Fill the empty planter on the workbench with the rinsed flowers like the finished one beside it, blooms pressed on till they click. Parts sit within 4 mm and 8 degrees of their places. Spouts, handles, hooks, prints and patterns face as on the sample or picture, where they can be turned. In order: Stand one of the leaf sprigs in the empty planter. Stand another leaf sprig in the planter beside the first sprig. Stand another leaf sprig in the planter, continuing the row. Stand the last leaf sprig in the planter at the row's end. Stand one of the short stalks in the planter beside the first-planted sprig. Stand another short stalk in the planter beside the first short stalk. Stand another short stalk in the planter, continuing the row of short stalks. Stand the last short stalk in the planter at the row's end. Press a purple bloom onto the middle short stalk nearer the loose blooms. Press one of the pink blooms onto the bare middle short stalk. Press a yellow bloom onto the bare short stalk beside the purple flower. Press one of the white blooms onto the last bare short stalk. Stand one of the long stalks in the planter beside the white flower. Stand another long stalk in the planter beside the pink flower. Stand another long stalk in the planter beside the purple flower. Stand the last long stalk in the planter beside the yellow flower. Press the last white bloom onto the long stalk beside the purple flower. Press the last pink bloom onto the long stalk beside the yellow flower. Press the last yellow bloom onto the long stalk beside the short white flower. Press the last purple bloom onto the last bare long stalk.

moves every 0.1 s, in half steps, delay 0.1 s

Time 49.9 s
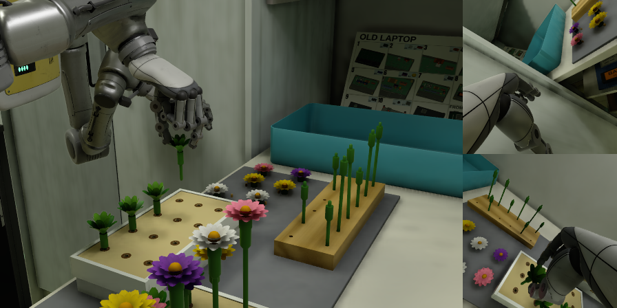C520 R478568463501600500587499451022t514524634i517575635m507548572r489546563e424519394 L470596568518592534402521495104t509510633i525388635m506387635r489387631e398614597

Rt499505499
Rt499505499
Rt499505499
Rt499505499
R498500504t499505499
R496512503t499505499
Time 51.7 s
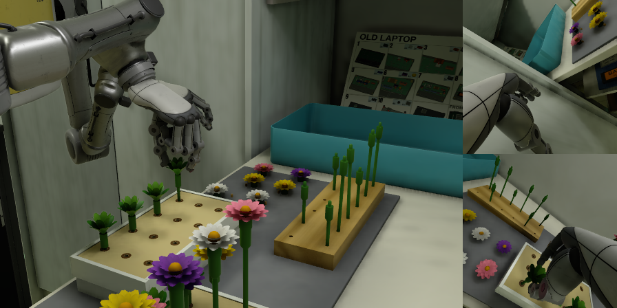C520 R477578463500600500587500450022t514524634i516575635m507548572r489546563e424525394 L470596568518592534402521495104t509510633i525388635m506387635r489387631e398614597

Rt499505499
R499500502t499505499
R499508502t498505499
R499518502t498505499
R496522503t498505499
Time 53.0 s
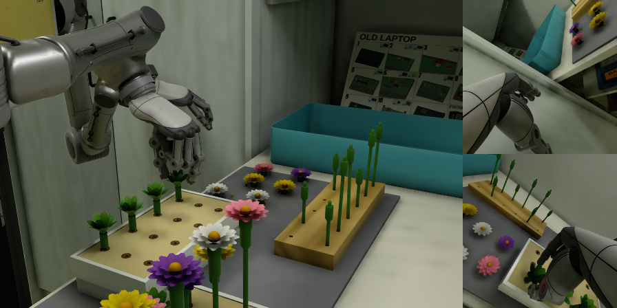C520 R477584463500600500587500450024t514522634i517576635m507548572r489546563e424528394 L470596569518592534402521495104t509510633i525388635m506387635r489387631e398614597

Rt500497500i500503500
Rt499495500i500507500m500499503r500499502
Rm500499505r500498505
Rm500500506r500499505
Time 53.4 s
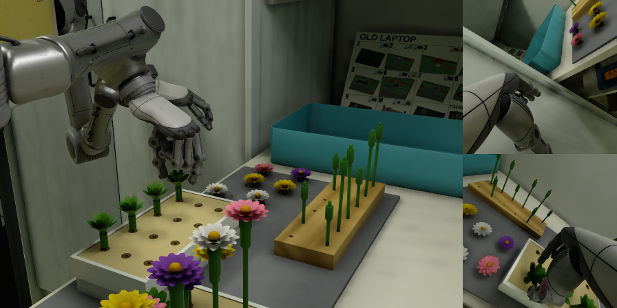C520 R477584463500600500587500450030t513519634i516581635m507547573r489545565e424528394 L470596569518592534402521495104t509510633i525388635m506387635r489387631e398614597

Ri500502500m500500505r500499505
hold
hold
Rm499500501r500500501
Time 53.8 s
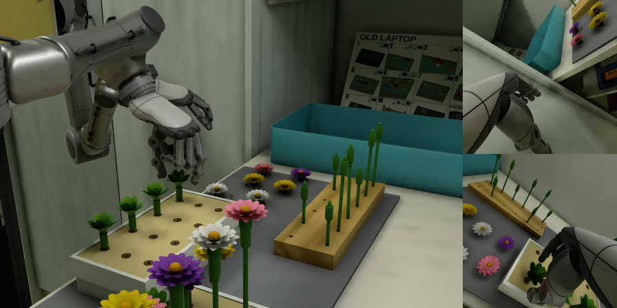C520 R477584463500600500587500450033t513517634i516584635m507547579r489543570e424528394 L470596569518592534402521495104t509510633i525388635m506387635r489387631e398614597

hold
hold
hold
hold
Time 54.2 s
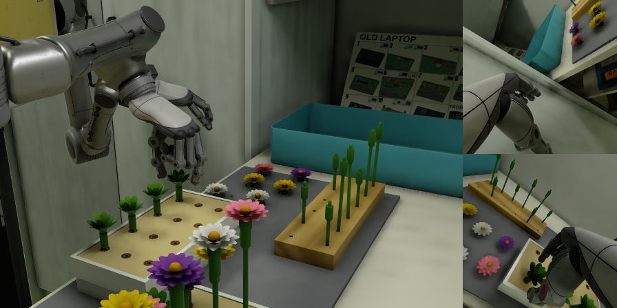C520 R477584463500600500587500450033t513517634i516584635m506547580r489543571e424528394 L470596569518592534402521495104t509510633i525388635m506387635r489387631e398614597

hold
R499480502
R500462500
R508446498
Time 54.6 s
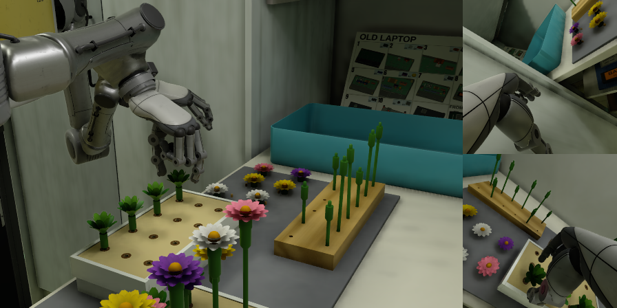C520 R477582463500600500587500450033t513517634i516584635m506547580r489543571e424528394 L470596568518592534402521495104t509510633i525388635m506387635r489387631e398614597

R523444492t500501500i500498500
R551450477t501505500i500495500
R577464467t501508500i499492500
R591480458t502510500i500490500
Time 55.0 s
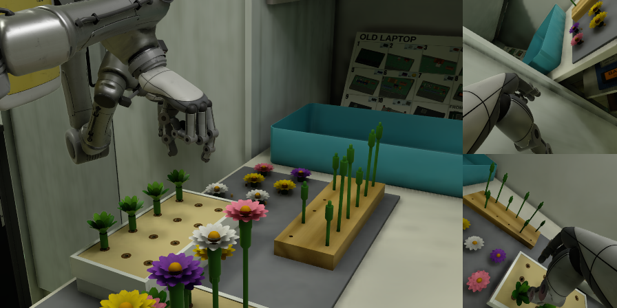C520 R485571459500600500587500450029t513519634i517581635m506547580r489543571e424521394 L470596569518592534402521495104t509510633i525388635m506387635r489387631e398614597

R596490456t502510500i500490500
R594496455i500494500
R593500457t500502500i500496500
R595506458i500499500e525520518
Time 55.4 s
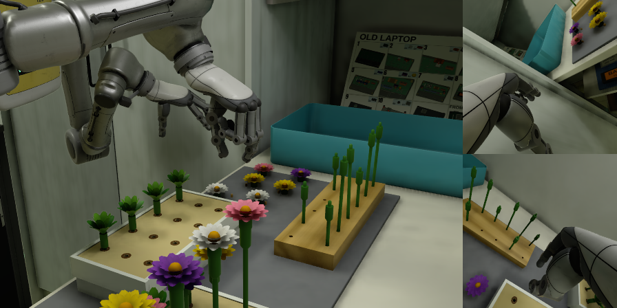C520 R504570450499600500587501450013t515530634i517572636m506547580r489543571e426519395 L470596568518592534402521495104t509510633i525388635m506387635r489387631e398614597

R595510458t500502500i500494499m500500499r500500499
R593514457t500500501i500499500m500500501r500500501
R591518458t500501500i500499500m500500501r500500501
R581522464t500501500r500500501
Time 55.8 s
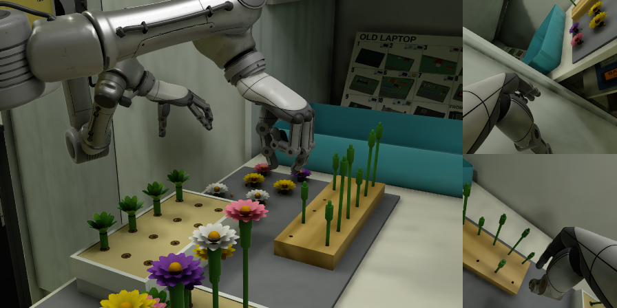C520 R524572441499600500587501450011t515530634i517569635m506547580r489543571e432522399 L470596568518592534402521495104t509510633i525388635m506387635r489387631e397614597

R568524471
R550522479i499500500
R532522488
R514516494
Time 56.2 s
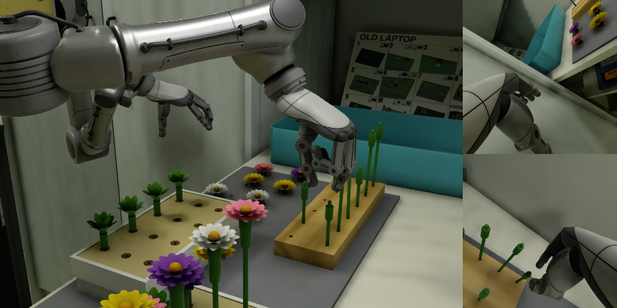C520 R538577435499600500587501450011t515531634i516569636m506547580r489543572e439525405 L470596568518592534402521495104t509510633i525388635m506387635r489387631e397614597

R505510498
hold
R498500504
hold
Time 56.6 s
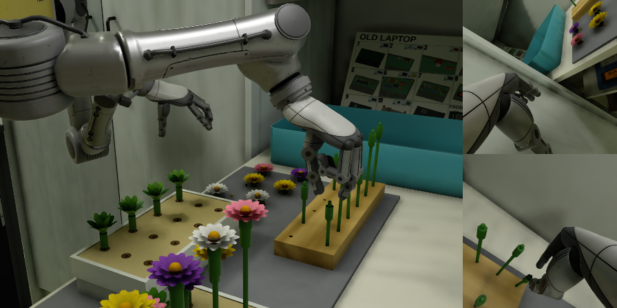C520 R539579434500600500587500450011t515531634i516569636m506547580r489543572e439526406 L470596569518592534402521495104t509510633i525388635m506387635r489387631e397614597

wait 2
R498510504
R498522504
R498532504
R499532502
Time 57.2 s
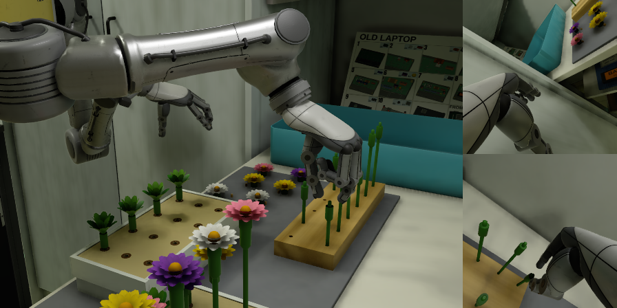C520 R539581434500600500587500450011t515531634i516569636m506547580r489543572e439527406 L470596569518592534402521495104t509510633i525388635m506387635r489387631e397614597

R497526501
R497516501
R496506503
hold
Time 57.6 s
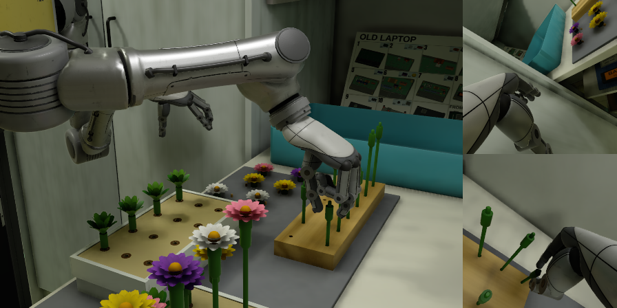C520 R539587434500600500587500450011t515531634i516569636m506547580r489543572e439530406 L470596568518592534402521495104t509510633i525388635m506387635r489387631e397614597

R499498502i501500500
Rt500502500i501497500
Rt501505500i501494500
hold
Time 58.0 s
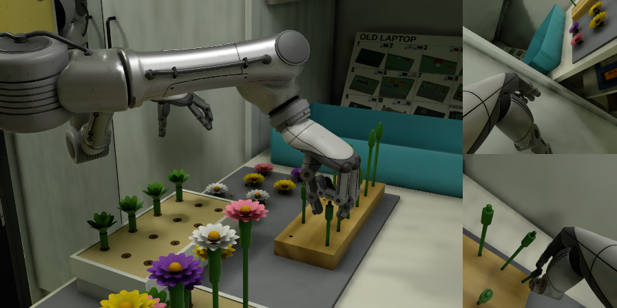C520 R539588434500600500587500450010t515532634i517569636m506547580r489543572e439530406 L470596569518592534402521495104t509510633i525388635m506387635r489387631e397614597

Rt501504500i500494500
Rt501504500i500494500
Ri500494500
Rt500503499i500496498m500500499r500500499
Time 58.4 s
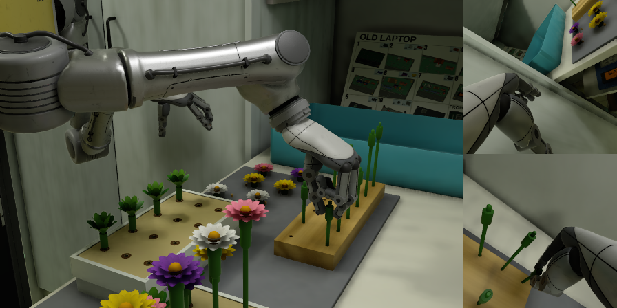C520 R539588434500600500587500450002t516536634i517563636m506547580r489543572e439530406 L470596569518592534402521495104t509510633i525388635m506387635r489387631e397614597

Rt500506498i501494497m500500497r500500497
Rt500506498m500500496
Rt501509498i501493498r500500497
Rt501508498m500500497r500500497
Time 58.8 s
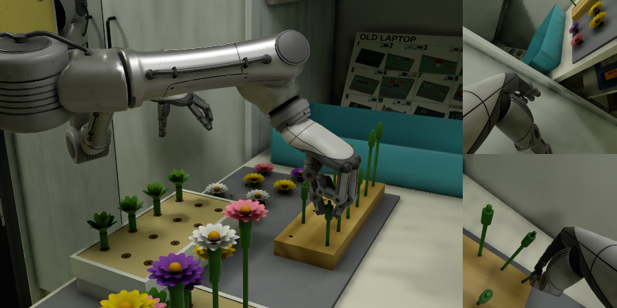C520 R539588434500600500587500450001t516537634i517561635m506547578r489543569e439530406 L470596568518592534402521495104t509510633i525388635m506387635r489387631e397614597

Rt500507498m500500497r500500497
hold
R498494504t500507498i501492498m500500497r500501498
R498482504
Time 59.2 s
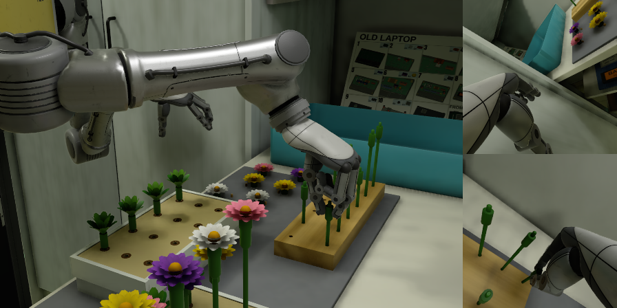C520 R539588434500600500587500450001t516537634i517561636m507547574r489544566e439530406 L470596569518592534402521495104t509510633i525388635m506387635r489387631e397614597

R499466502
R497448501t500507499m500500499r500501499
R493436501500498500500
R472432496500494500500
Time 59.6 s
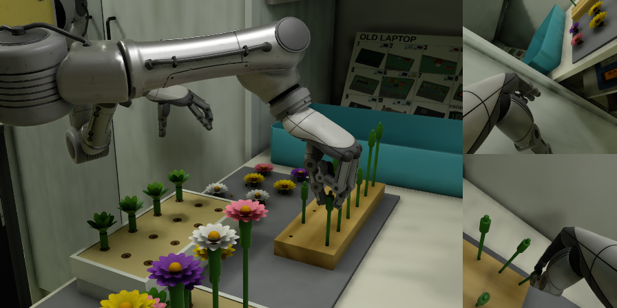C520 R539582434500600500587500450001t516537635i517561636m507548572r489545565e439527406 L470596568518592534402521495104t509510633i525388635m506387635r489387631e397614597

R447434489499490502500t500508498e459474462
R421446482499484502500e435482447
R405456478500480500500e419480440
R395466475502478501500
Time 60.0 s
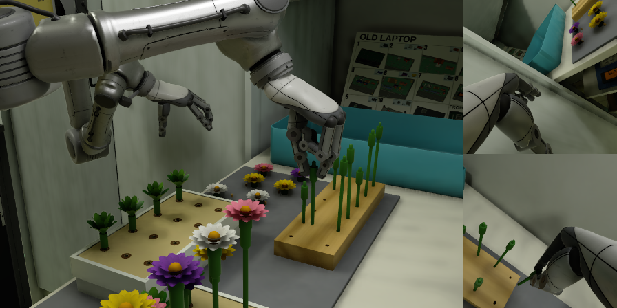C520 R530569432501600500590499457001t516537635i517561636m507548572r489545564e431521398 L470596569518592534402521495104t509510633i525388635m506387635r489387631e397614597

R392472473501478503500
R391476475501478503500
R391480475501478503500
R391482475501476503500
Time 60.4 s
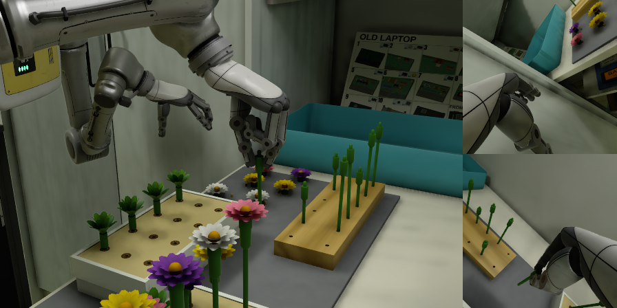C520 R508563427501600499596499471001t516537635i517561636m507548572r489545564e410515386 L470596568518592534402521495104t509510633i525388635m506387635r489387631e397614597

R389486474502476501500
R388488476502478501500t500508498
R390494477501478503500t500508498
R399496477501478503500t500508498
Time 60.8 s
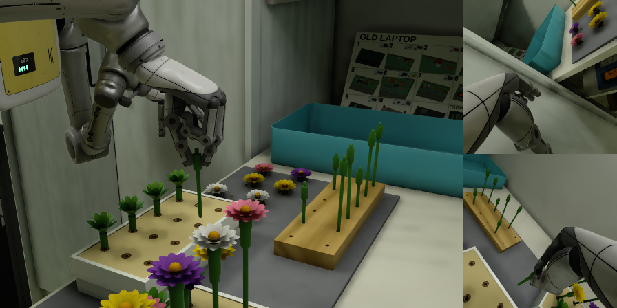C520 R486560421501600500599499487001t516537635i517561636m507548572r489545564e385506380 L470596568518592534402521495104t509510633i525388635m506387635r489387631e398614597

R409502478502480501500t500508498
R425508483502484501500t500508498
R441512487502488501500t500508498
R461516493t500508498
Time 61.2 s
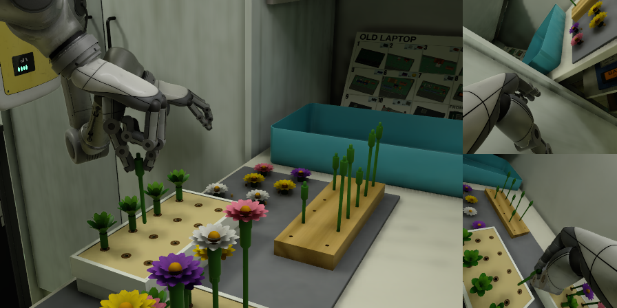C520 R466561416501600500600499502001t516537635i517561636m507548572r489545564e362490383 L470595569518592534402521495104t509510633i525388635m506387635r489387631e398614597

R477514497500496500500t500508498
R488510501501498503500t500508498
R495504502t500508498
Rt500508498
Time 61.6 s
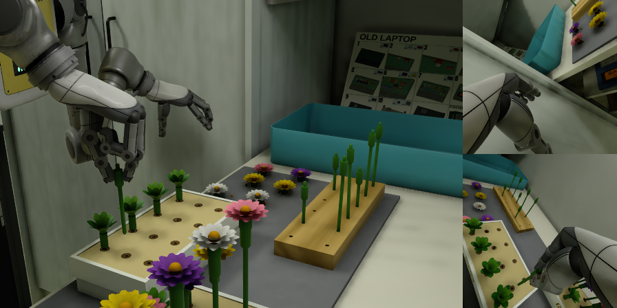C520 R462564415500600500600500504001t516537635i517561636m507548572r489545564e360488384 L470596568518592534402521495104t509510633i525388635m506387635r489387631e398614597

Rt500508498
Rt500508498
R499498502t500508498
R499500502t500508498
R499514502t500508498
R498528504t500508498
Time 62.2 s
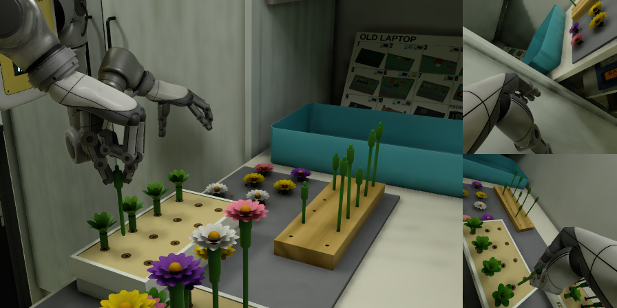C520 R462564415500600501600500504001t516537635i517561636m507548572r489545564e360488384 L470596568518592534402521495104t509510633i525388635m506387635r489387631e398614597

R499534502498500499500t500508498
R499530502t500508498
R498520504t500508498
R498512504t499508498
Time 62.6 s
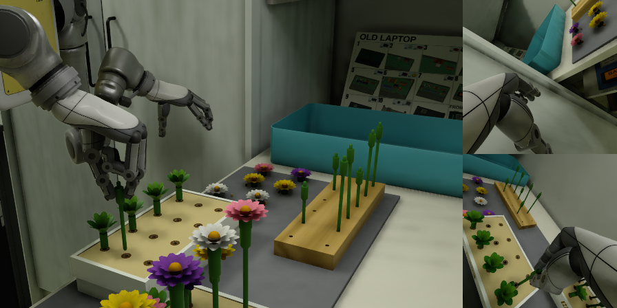C520 R462571415500600500600500504001t516537635i517561636m507548572r489545564e362491383 L470596568518592534402521495104t509510633i525388635m506387635r489387631e398614597

R498506504t499508498i501493498
R499506502t499508497
R499506502t499508498
R498504504t499508498
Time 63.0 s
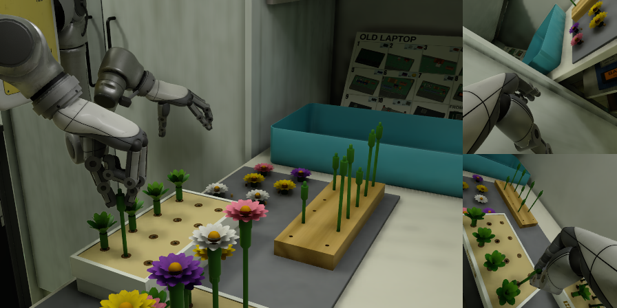C520 R462573415500600500600500504001t516537635i517562636m507548572r489545564e362493383 L470596568518592534402521495104t509510633i525388635m506387635r489387631e398614597

R498502504t499507498
Rt499508498
Rt499508497
Rt499508498
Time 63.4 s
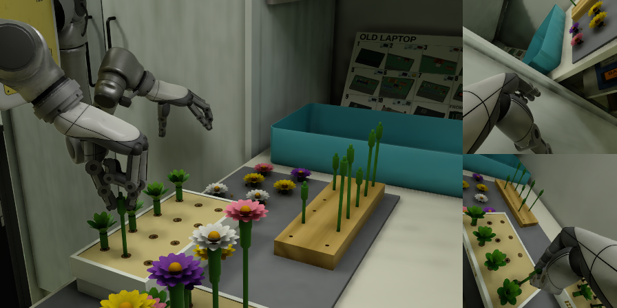C520 R462574415500600500600500504001t516537635i517562636m507548572r489545564e363493382 L470596568518592534402521495104t509510633i525388635m506387635r489387631e398614597

Rt499507498
R499508502t499507498
R499518502502500501500t499508498
R499522502t499508498
R499520502500500500500t499508498
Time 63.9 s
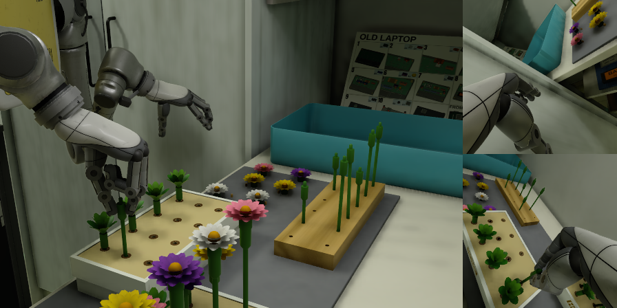C520 R462577415499600501600501504001t516537635i517561636m507548572r489545564e363494382 L470596569518592534402521495104t509510633i525388635m506387635r489387631e398614597

R498514504t499508498
R498506504t499506498i501494498
Rt500502499i501498499
Rt500499500i500501500
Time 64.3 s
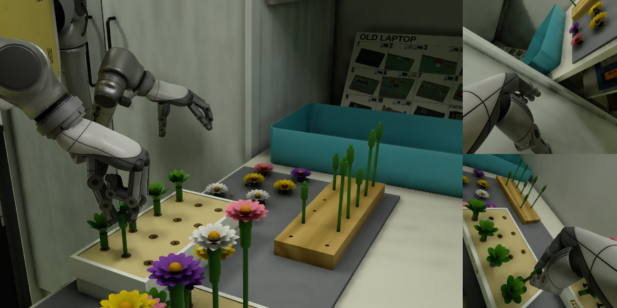C520 R462580415500600501600500504001t516537635i517561636m507548572r489545564e364496382 L470596568518592534402521495104t509510633i525388635m506387635r489387631e398614597

R499500502
Rt500499500
Rt500499500i500501500
Rt499497500i499504500
Rt499494499i499509499m500500502r500499502
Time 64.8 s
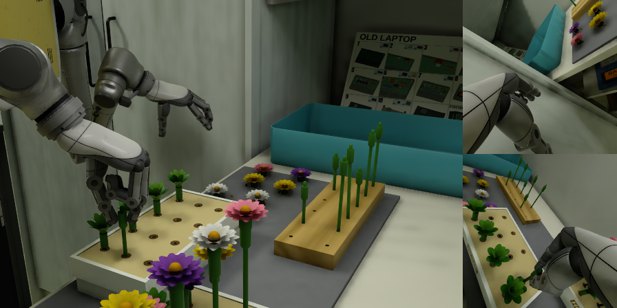C520 R462580415499600501600501504004t516535635i517563636m507548572r489545564e364496381 L470596568518592534402521495104t509510633i525388635m506387635r489387631e398614597

Rt499496499i499507499r500499505
Rt500499500i500503500m500500502r500499505
Rm500500502r500499504
Rt500502500i500499500m500500502r500499503
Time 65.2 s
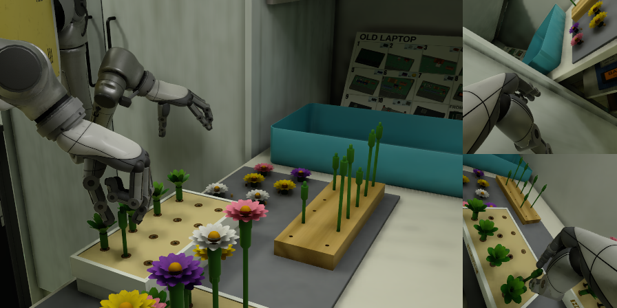C520 R462580415499600501600501504012t515531634i517570635m507548574r489544568e364496381 L470596568518592534402521495104t509510633i525388635m506387635r489387631e398614597

Rm500500502
Rm500500502r500500501
Rm500500502
Rm500500502
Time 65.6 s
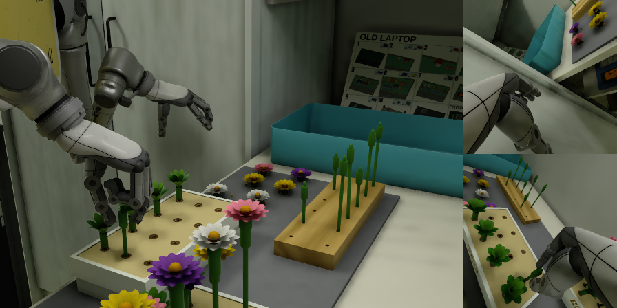C520 R462580415499600501600501504010t516533634i517569636m507547576r489543571e364496381 L470596568518592534402521495104t509510633i525388635m506387635r489387631e398614597

Rm500500502
Rm500500502
Rm500500502
R498496504
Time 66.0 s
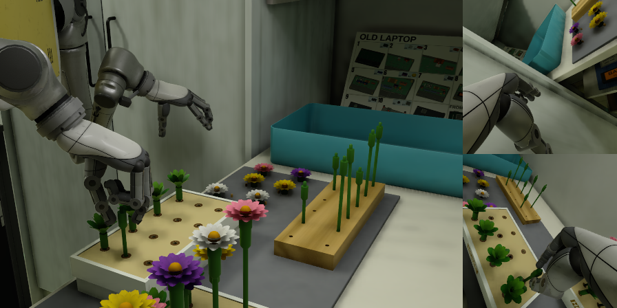C520 R462580415499600501600501504009t516533634i517569636m507547579r489543571e364496381 L470596568518592534402521495104t509510633i525388635m506387635r489387631e398614597

R498484504
R499466502
R503448504
R509436509500502500500
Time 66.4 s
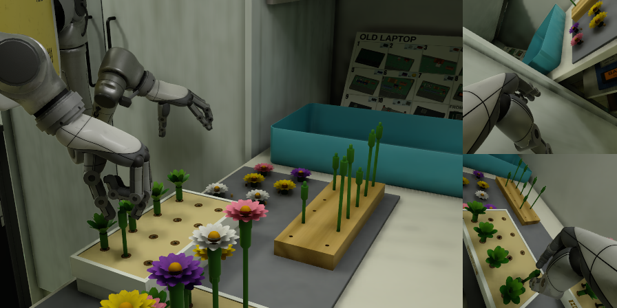C520 R462577415499600500600501504009t516533634i517569636m507547580r489543571e363495382 L470596568518592534402521495104t509510633i525388635m506387635r489387631e398614597

R533440522500508500500
R565456540500514500500
R589476550500518500500e604576483
R598490555498518499500e624574494
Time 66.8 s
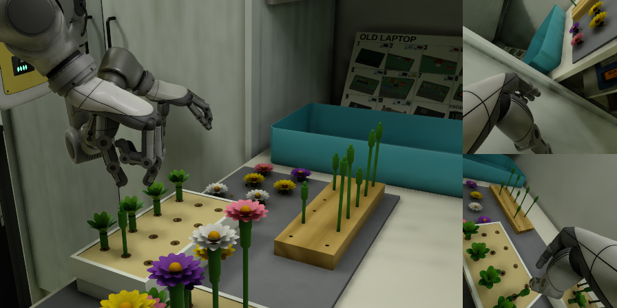C520 R469566419500600501600500499009t516533634i517569636m507547580r489543571e369497381 L470595569518592534402521495104t509510633i525388635m506387635r489387631e398614597

R598498559498518499500e631570505 Le500498500
R595502560498520499500
R594506557498520499500
R592512556498520499500
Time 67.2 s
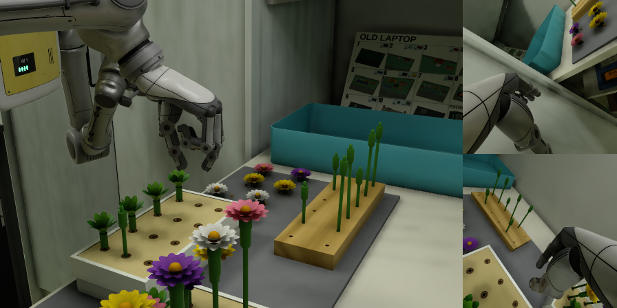C520 R489565430499600501599501485009t516533634i517569636m507547580r489543571e394512382 L470595568518592534402521495104t509510633i525388635m506387635r489387631e398614597

R595516556498520499500
R595518556499518497500
R592522556497518496500
R590524556496520498500
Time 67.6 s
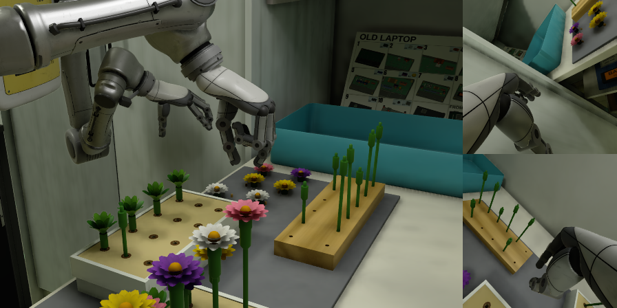C520 R509568441499600501596501472009t516533634i517569636m507547580r489543571e419520391 L470596568518592534402521495104t509510633i525388635m506387635r489387631e398614597

R583528552498518499500
R572530543499514497500
R553530533499510497500
R533528522499508497500
